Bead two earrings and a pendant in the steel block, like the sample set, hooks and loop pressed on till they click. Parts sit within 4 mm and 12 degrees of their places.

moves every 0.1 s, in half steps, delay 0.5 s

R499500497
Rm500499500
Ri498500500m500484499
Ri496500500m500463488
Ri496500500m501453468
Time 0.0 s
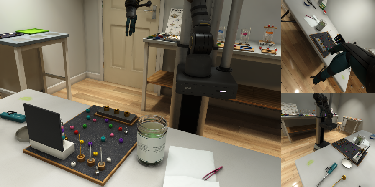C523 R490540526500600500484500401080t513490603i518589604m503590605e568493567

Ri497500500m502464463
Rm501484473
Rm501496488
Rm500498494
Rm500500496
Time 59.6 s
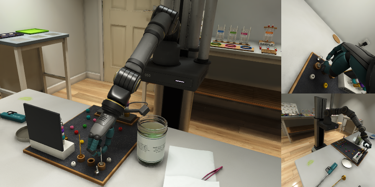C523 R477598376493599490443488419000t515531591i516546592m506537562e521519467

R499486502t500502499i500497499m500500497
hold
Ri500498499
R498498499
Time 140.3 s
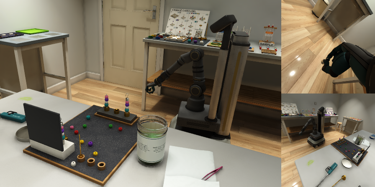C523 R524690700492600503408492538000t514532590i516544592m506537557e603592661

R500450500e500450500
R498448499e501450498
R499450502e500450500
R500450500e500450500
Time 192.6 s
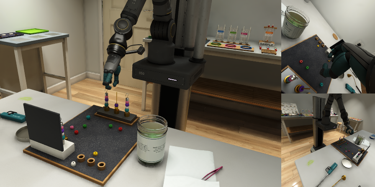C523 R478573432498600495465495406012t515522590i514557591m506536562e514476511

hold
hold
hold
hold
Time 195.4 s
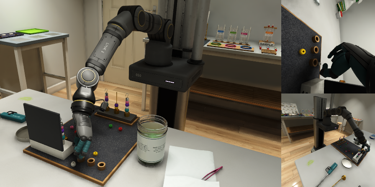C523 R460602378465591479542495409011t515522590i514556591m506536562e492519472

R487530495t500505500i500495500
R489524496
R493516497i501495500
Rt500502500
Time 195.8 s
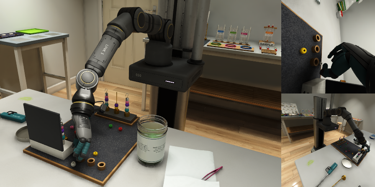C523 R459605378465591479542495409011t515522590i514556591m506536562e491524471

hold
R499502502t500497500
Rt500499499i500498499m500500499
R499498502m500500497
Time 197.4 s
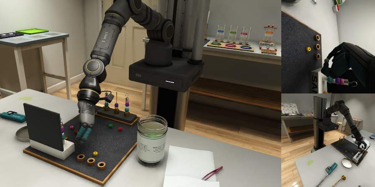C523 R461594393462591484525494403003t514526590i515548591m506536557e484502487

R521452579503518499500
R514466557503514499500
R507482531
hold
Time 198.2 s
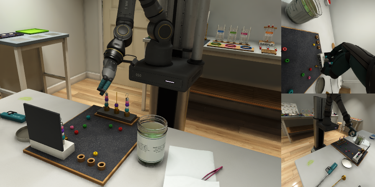C523 R471574425459591495501495400003t514527590i516548592m506536557e496478511

B481499500
B474498500
B479498500
hold
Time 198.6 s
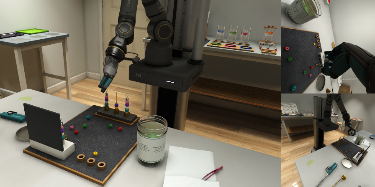C523 R471573426459591495500495400003t514527590i516548592m506536557e497478511

hold
hold
hold
Rt502502499i500498499
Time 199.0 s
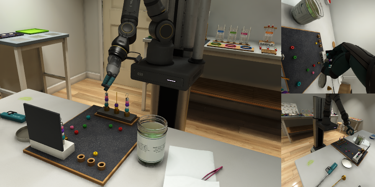C523 R474573433459591496499495400003t514527590i516548592m506536557e500478519

hold
hold
R505506515
R512512535
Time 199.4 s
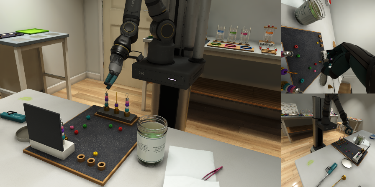C523 R474573434459591496499495400003t514527590i516548592m506536557e500478519

R520522559
R525528570
R521534557
R513534537
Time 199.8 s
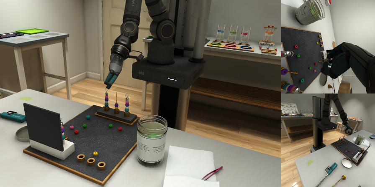C523 R474573434459591496499495400003t516527590i516548592m506536557e500478520

R507526516
hold
Rt499502500
hold
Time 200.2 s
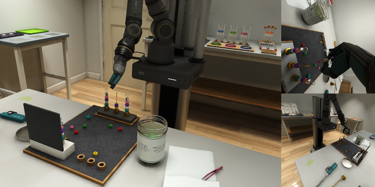C523 R478577444459591496499495400003t516527590i516548592m506536557e499477526

hold
R497508501
R497518501
R499524502500500496500
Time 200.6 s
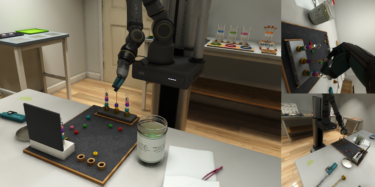C523 R479581447459591496499495400003t516527590i516548592m506536557e495479526

R500522500499500491500
R498516499500500483500
R498510499500498477500
R496506499499498474500
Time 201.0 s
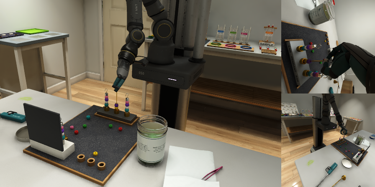C523 R479582447459591496499495400003t515526591i516548592m506536557e494480526

R497506501499498474500
R498506499499498474500
R498506499500498472500
R498506499500498472500
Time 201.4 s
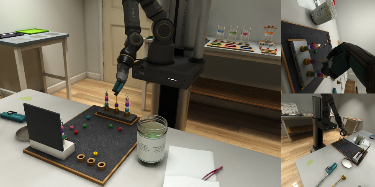C523 R479586447465594496499495400003t515526591i516548592m506536557e489483526

R498506499499500474500
R498514499500500477500
R498524499501500481500
R498536499t500501500i500499500
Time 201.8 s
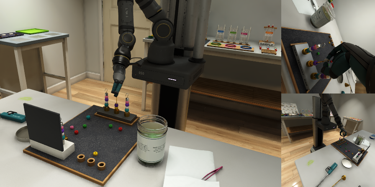C523 R480587447481598495500495400003t515526591i516548592m506536557e486485529

R500540500t500499500i500501500
R500530500499500497500t500498500i500502500
Rt500498500i500502500
Rt500497500i500503500
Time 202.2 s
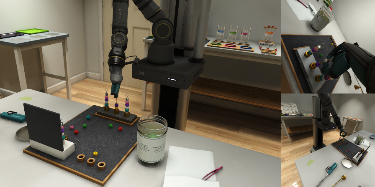C523 R480589447496600495499495400003t514526591i516548592m506536557e483488529

Ri499505500m500500501
Rt500499500m500500503
R500496500t500501500m500500504
R500482500
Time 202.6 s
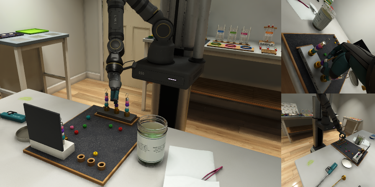C523 R480595447500600495499495400005t514525591i516549592m506536557e477493530

R500462500500502500500
R500434500m500500501
R494414498500504500500t500497500i500503500
R471422493500506500500
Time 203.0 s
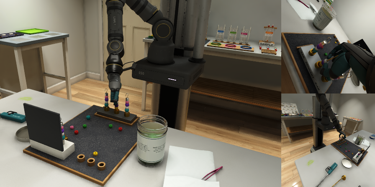C523 R480595447500600495499495400010t514523591i515554592m506536559e477493530

R441448486500508500500
R413486481500508500500
R398516480500506500500
R400546481500506500500
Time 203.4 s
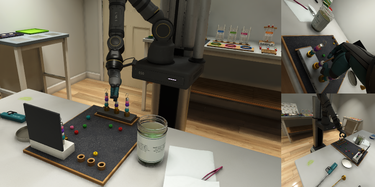C523 R480588447500600495498495400009t514524591i515555592m506536562e486484530

R410566482
R436584488500504500500
R461590491
R482578495
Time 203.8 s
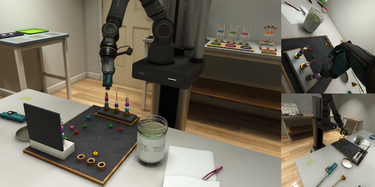C523 R470580445500600495494495400013t514521591i515558592m506536562e490482526

R494558498
R500532500
hold
hold
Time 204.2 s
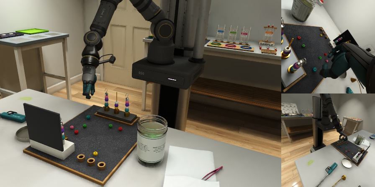C523 R455591442500600495491495400013t514521591i515558592m506536562e478494521

hold
R500514500
R498528499
R497538501
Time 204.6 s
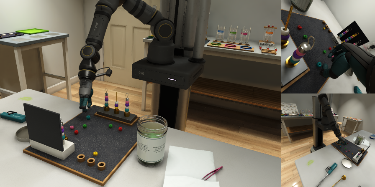C523 R454601442500600495491495401013t514521591i515558592m506536562e474500521

R497538501t500503500i500497500
R500534500t500505500i500495500
R500528500i500495500
R500518500i500495500
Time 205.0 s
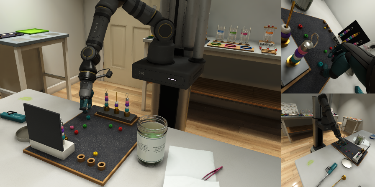C523 R454603442500600495491495401013t514521591i515558592m506536562e472502521

hold
Rt500502500
Rt500499499i500498498
Rm500500498
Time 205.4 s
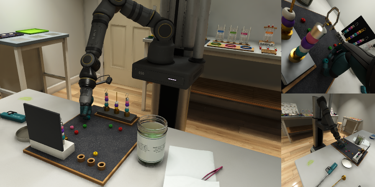C523 R454610442500600495491495401007t514525591i515554592m506536562e469507522

R500498500t501500499i501497499m500500497
R500478500
R500454500500498500500i500498500m500500498
R501420498500496500500t500502500m500500498
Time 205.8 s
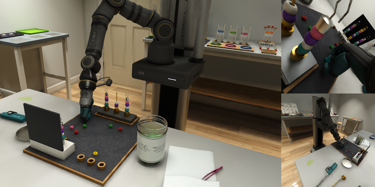C523 R454611442500600495491495401005t514526590i515551592m506536562e469508522

R504396500500494500500
R520382504500494500500
R542384508500494500500i500497499
R572402513500494500500
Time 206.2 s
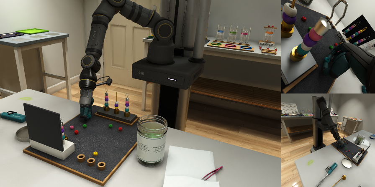C523 R454608442500600495491495401005t515525590i515550592m506536559e470505522

R596426518500494500500
R607454522502492501500
R605476523
R577504517
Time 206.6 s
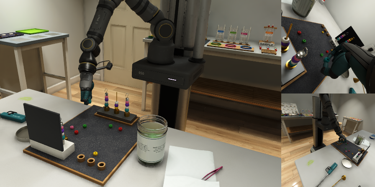C523 R457588442500600494495494400005t515526590i515550591m506536558e483489521

R543526510501498498500
R516526504
hold
hold
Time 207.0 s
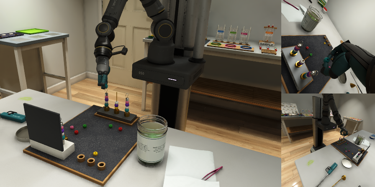C523 R474578446499600495499495400005t515525590i515549591m506536557e496479526

hold
hold
R498510499
R498520499
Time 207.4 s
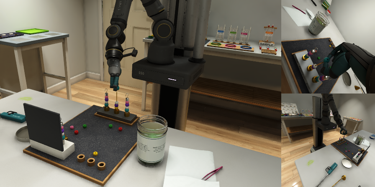C523 R480582447500600495499495400005t515525590i515549591m506536557e494480528

R498534499
R498544499i500498499
R498548499t500501500i500499500
R498546499t500499500i500501500
R500530500t500498500
